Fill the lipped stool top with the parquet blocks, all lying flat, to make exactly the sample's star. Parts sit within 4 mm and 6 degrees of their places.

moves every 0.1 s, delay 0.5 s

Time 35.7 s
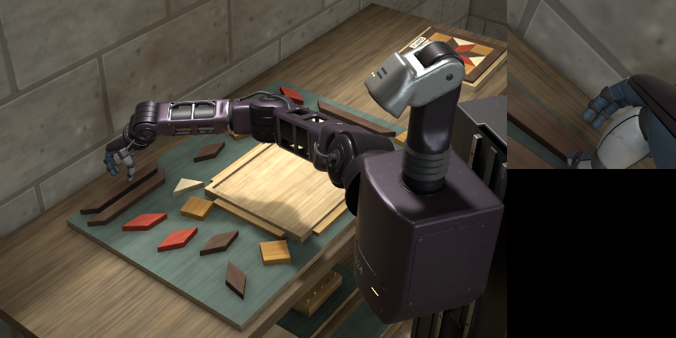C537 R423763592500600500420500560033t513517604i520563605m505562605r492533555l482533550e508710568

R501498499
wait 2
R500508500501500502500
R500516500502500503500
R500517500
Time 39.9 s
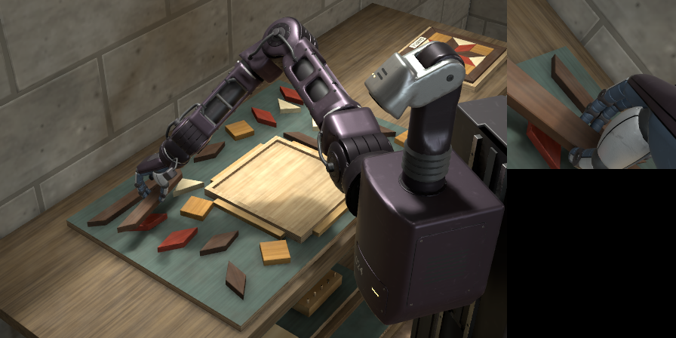C537 R447757563499600501409499540023t513520604i520556605m505556605r492534548l482534544e518670572

hold
B498498495
B492493482
R501499500 B483486465
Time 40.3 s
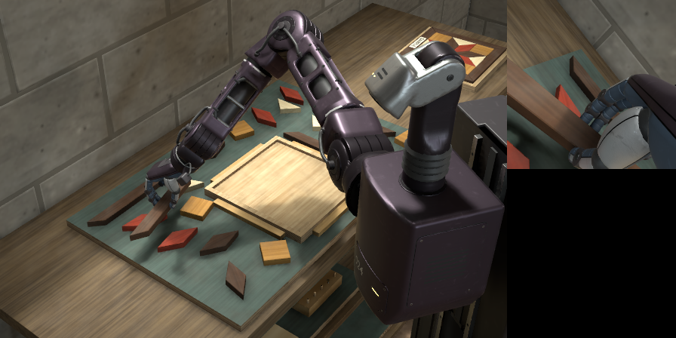C537 R450757559499600500407499538023t513520604i520556605m505556605r492534548l482534544e519668572

B475479449
B470476440
B469476438
B471478443
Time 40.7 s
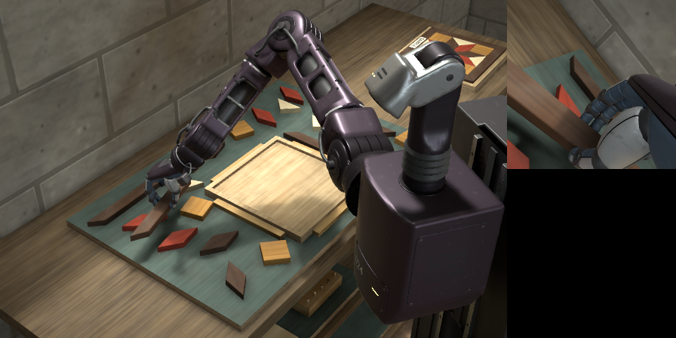C537 R451757561500600500408499539023t513520604i520556605m505556605r492534548l482534544e522669575

B478483456
B487489472
hold
hold
